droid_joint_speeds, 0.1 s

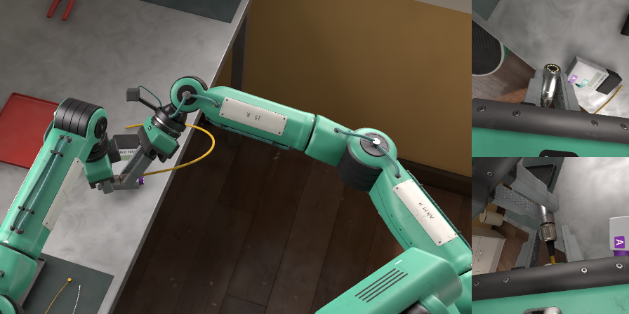R joints 92 -7 -81 48 -46 71 -23, 624 263 132, -34 73 -59, 84 -4 -54, 32. L joints 105 51 -88 90 104 -99 -51, 622 310 136, 0 -11 -99, 100 -3 1, 22. Torso joints 481. Camera -179 367 1345, 53 -22 -82, -33 -94 4

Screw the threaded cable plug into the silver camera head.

[0.47, 0.40, -0.56, 1.30, -1.21, -1.32, 0.17, 0.71, 0.00, 0.00, 0.00, -0.01, 0.00, 0.00, 0.00, 1.00, 0.000]
